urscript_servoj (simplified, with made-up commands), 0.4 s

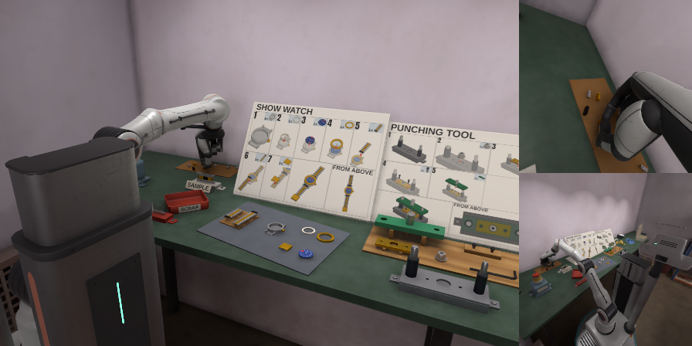R joints 87 37 54 8 78 -79, 212 -724 12, 0 -1 -100, 80 -60 1, 0, tips 24 55 155, 26 77 157, 9 61 95, -14 57 85, -30 57 77. Torso joints 193. Base. Camera -793 345 539, 54 -77 -35, -82 -57 0
servoj([1.5203, 0.6509, 0.9367, 0.1462, 1.3548, -1.3769])
rq_move(255)
set_thumb([0.024, 0.055, 0.155])
set_index([0.026, 0.077, 0.157])
set_middle([0.009, 0.061, 0.095])
set_ring([-0.014, 0.057, 0.085])
set_little([-0.030, 0.057, 0.077])
set_torso([0.193])
set_base([0.000, 0.000, 0.0000])

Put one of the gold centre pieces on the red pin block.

servoj([1.5253, 0.6043, 0.9045, 0.0958, 1.4277, -1.3410])
set_thumb([0.025, 0.061, 0.152])
set_index([0.027, 0.071, 0.154])
set_middle([0.009, 0.062, 0.090])
set_ring([-0.014, 0.059, 0.080])
set_little([-0.030, 0.059, 0.073])
set_base([0.000, 0.000, 0.0003])
